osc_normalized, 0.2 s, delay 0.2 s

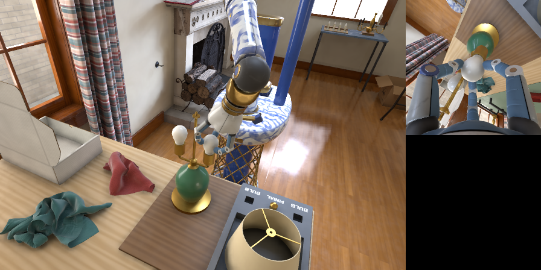R 501 26 283, -16 -34 -93, 98 7 -19, 40, tips 0 -29 146, 22 15 145, -26 12 146. Base. Camera 1039 201 704, -76 -29 -58, -40 91 7

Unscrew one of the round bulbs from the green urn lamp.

[-0.004, -0.003, 0.004, 0.003, -0.002, 0.644, 0.64, 0.000, 0.000, 0.000, 0.000, 0.000, 0.000, 0.000, 0.000, 0.000, 0.000, 0.000, 0.000]
